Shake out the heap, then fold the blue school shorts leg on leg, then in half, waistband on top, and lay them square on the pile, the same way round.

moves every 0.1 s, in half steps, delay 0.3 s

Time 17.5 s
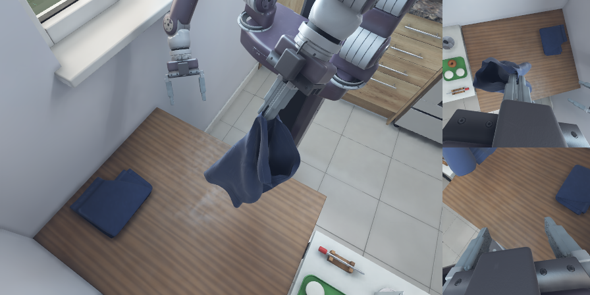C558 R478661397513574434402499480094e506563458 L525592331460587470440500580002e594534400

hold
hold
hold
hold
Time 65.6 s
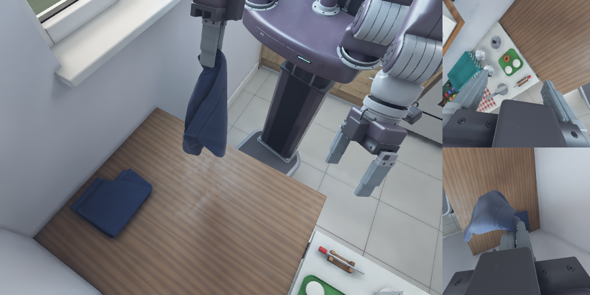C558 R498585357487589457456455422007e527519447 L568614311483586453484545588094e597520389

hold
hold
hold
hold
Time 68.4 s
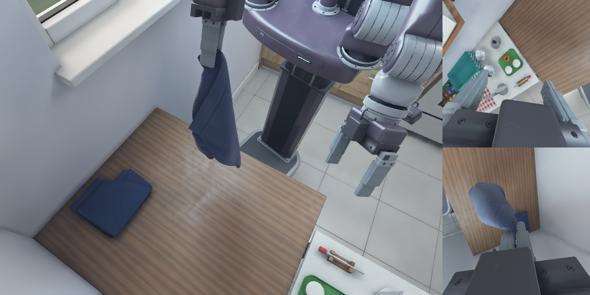C558 R498585357487589457456455422007e527519447 L568614311483586453484545588094e597520389

hold
hold
hold
hold
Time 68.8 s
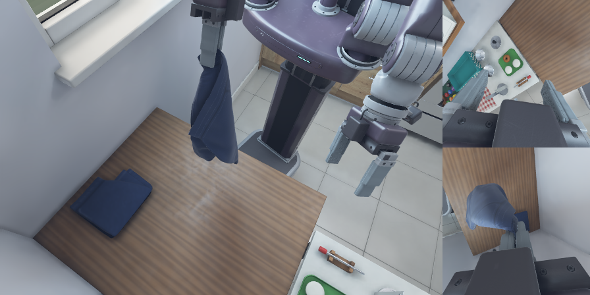C558 R498585357487589457456455422007e527519447 L568614311483586453484545588094e597520389

hold
hold
hold
hold
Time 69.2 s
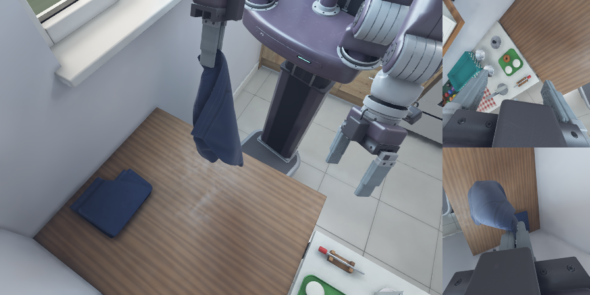C558 R498585357487589457456455422007e527519447 L568614311483586453484545588094e597520389

hold
hold
hold
hold
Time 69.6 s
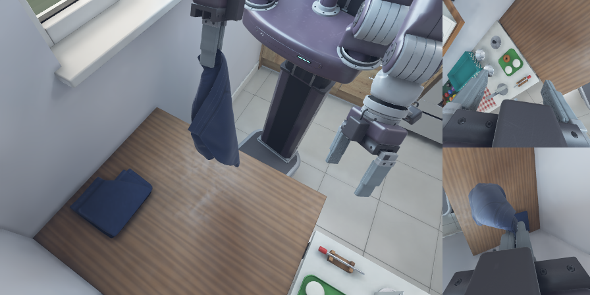C558 R498585357487589457456455422007e527519447 L568614311483586453484545588094e597520389

hold
hold
hold
hold
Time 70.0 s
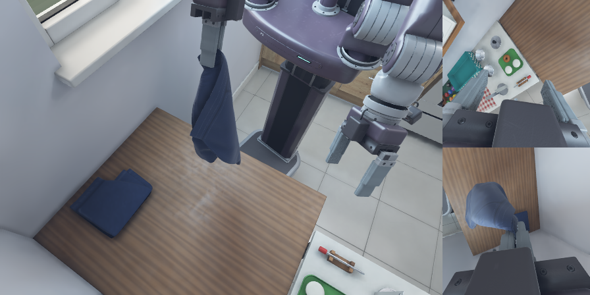C558 R498585357487589457456455422007e527519447 L568614311483586453484545588094e597520389

hold
hold
hold
L497508498493492508500
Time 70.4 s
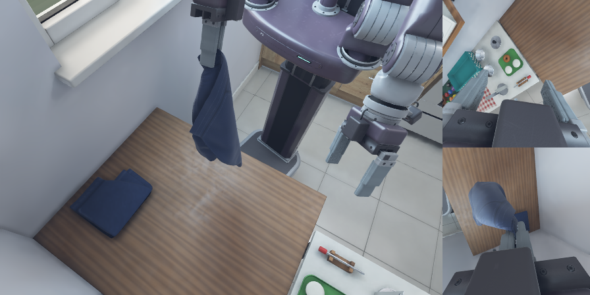C558 R498585357487589457456455422007e527519447 L568614311483586453484545588094e597520389

L491520492488484516500
L487524490485482522500
L488524489484482523500
L490524490484482523500
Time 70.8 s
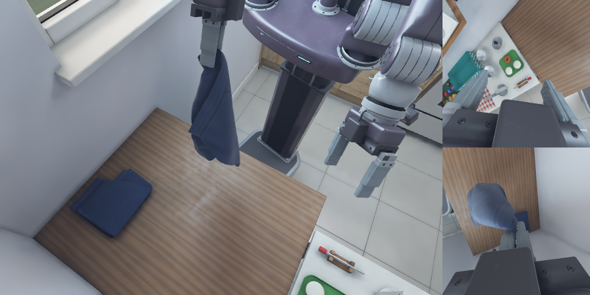C558 R498585357487589457456455422007e527519447 L568616310482584449479547586094e597520388

L489524491484482523500
L489524491486482524500
L489524491486484524500
L490524490486486524500
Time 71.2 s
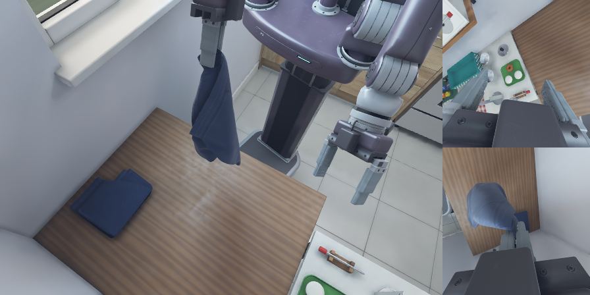C558 R498585357487589457456455422007e527519447 L565622307476573436457551575094e594524383

L490524490487486527500
L490524490487486527500
L491522492487488527500
L491522492489488528500
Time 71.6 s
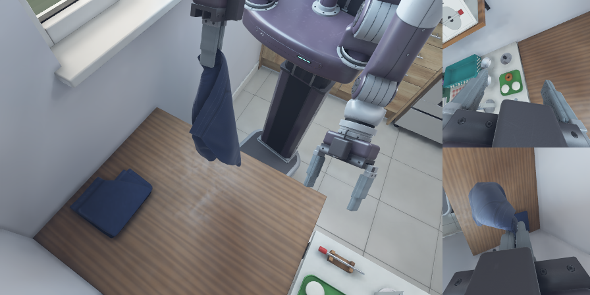C558 R498585357487589457456455422007e527519447 L563627304472563428442549565094e592529378

L491522492490490526500
L493516500495500518500
L492510509500512509500
L494506515504518505500
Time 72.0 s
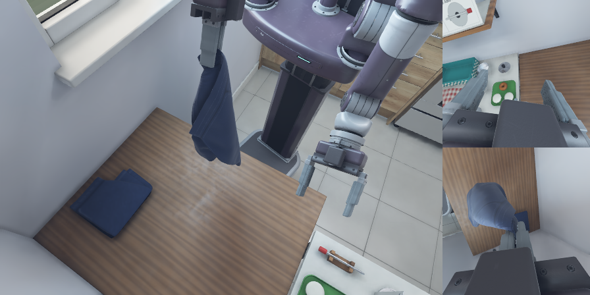C558 R498585357487589457456455422007e527519447 L561633301467549419426540554094e588539369

L495506518507522504500
L493508517507524504500
L493510517507526504500
L490510517507526504500
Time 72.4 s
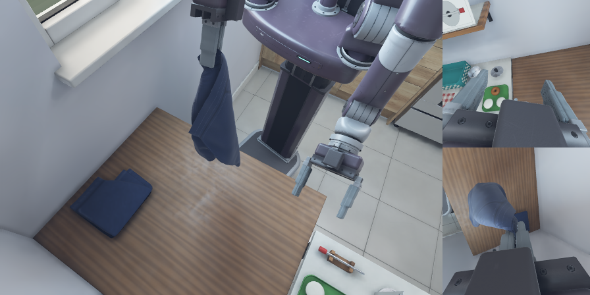C558 R498585357487589457456455422007e527519447 L559635303456548424431535563094e590541366

L491510520507528504500
L490510522509530505500
L492510523509532505500
L491510525509534505500
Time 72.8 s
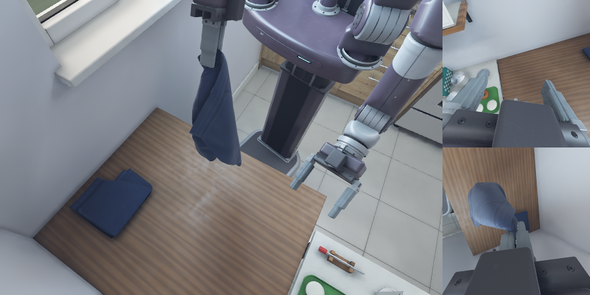C558 R498585357487589457456455422007e527519447 L557637306443550435441530575094e594542364

L491512525510534506500
L491512525510534506500
L492510526510534506500
L491510527509534505500
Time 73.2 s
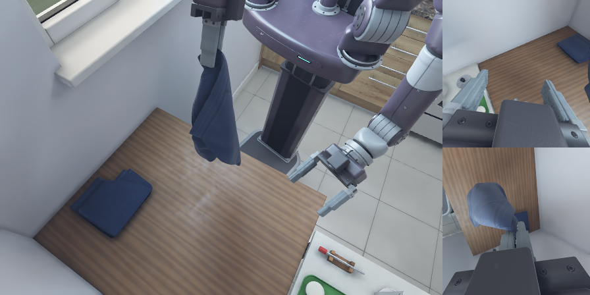C558 R498585357487589457456455422007e527519447 L555640311426552456462521590094e600545357

L492510526509532505500
L492510526510532506500
L494510527509532508500
L495510525508530507500
